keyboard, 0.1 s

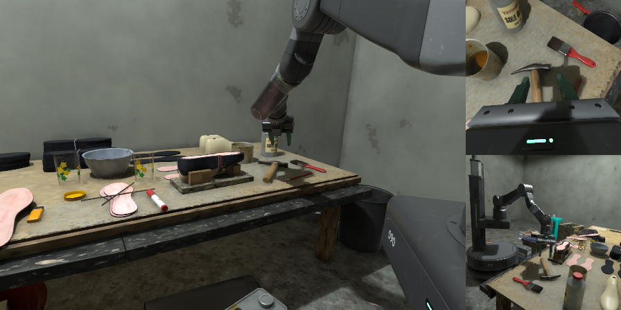R 195 197 1036, 26 79 55, 94 -6 -34, 53. Camera 319, 1 24 97, 100 -3 0

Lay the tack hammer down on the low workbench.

> d3 r16 s12 z40
